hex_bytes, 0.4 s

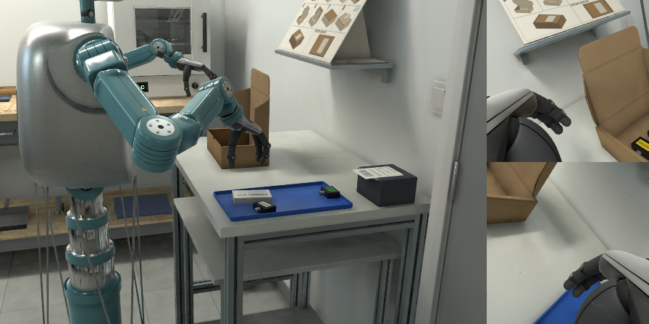R 14 425 1349, 0 100 0, 84 0 55, 75, tips 15 1 125, 21 91 126, 4 92 126. L -148 329 1887, 27 88 -40, -96 26 -8, 80, tips 15 1 124, 21 -94 125, 4 -94 126. Base. Camera 1442, 0 30 95, 100 -1 0

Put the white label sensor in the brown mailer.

38C69C8A580B7F6702370800800800800800800800800800800800800800800800294800800800800800800800800800800800800
